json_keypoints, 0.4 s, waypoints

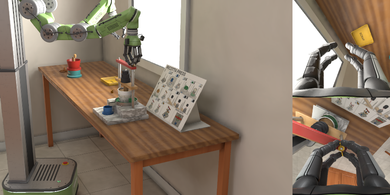R 634 -343 1090, 0 0 -100, 76 -65 0, 0, tips 18 -10 148, 18 6 146, -18 11 147, -18 -5 146. L 547 352 1131, 32 11 -94, -94 17 -30, 20, tips 18 18 147, 18 -18 146, -18 -18 146, -18 18 147. Base. Camera 641 -2425 1540, 3 95 -30, 100 -3 0
{"right": {"points": [634.5, -343.2, 1210.1, 626.6, -336.2, 1090.2, 641.7, -349.3, 1090.1], "thumb": [17.7, -9.8, 148.2], "index": [18.4, 5.6, 146.0], "middle": [-18.4, 10.6, 147.2], "ring": [-18.4, -4.9, 145.8]}, "left": {"points": [508.4, 338.7, 1243.5, 528.1, 355.0, 1124.6, 565.3, 348.3, 1136.5], "thumb": [18.4, 18.1, 146.7], "index": [18.4, -17.6, 146.2], "middle": [-18.4, -17.8, 146.4], "ring": [-18.4, 17.6, 146.6]}, "base": [0.0, 0.0, 0.000]}

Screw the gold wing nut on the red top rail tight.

{"right": {"points": [634.3, -344.1, 1209.2, 623.7, -334.9, 1089.3, 643.8, -352.7, 1089.2], "thumb": [17.8, -14.4, 147.1], "index": [18.4, 10.7, 145.3], "middle": [-18.4, 15.2, 146.8], "ring": [-18.4, -10.3, 145.3]}, "left": {"points": [508.4, 338.3, 1243.5, 527.9, 354.7, 1124.5, 565.6, 347.9, 1136.6], "thumb": [18.4, 18.3, 146.8], "index": [18.4, -18.5, 146.5], "middle": [-18.4, -18.2, 146.5], "ring": [-18.4, 17.9, 146.7]}, "base": [-0.1, -0.1, 0.000]}
